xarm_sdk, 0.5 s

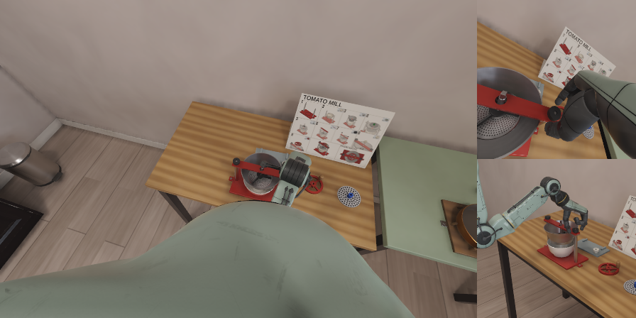R 519 -102 196, 1 1 -100, 94 -33 1, 27, tips 19 24 148, 19 89 150, 8 52 88, -13 49 79. Camera 96 14 941, 51 11 -85, 22 -98 0
arm.set_servo_cartesian([518.9, -102.2, 196.5, 179.4, -0.5, 70.8])
arm.set_gripper_position(203)
arm.move_thumb(19.3, 23.8, 148.2)
arm.move_index(19.3, 88.7, 149.8)
arm.move_middle(8.1, 52.1, 88.2)
arm.move_ring(-13.5, 48.7, 78.6)

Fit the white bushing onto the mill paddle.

arm.set_servo_cartesian([518.4, -102.7, 213.9, 179.8, -0.2, 69.8])
arm.set_gripper_position(240)
arm.move_thumb(19.2, 19.6, 148.2)
arm.move_index(19.3, 92.8, 149.8)
arm.move_middle(8.2, 52.2, 88.8)
arm.move_ring(-13.5, 48.5, 79.7)
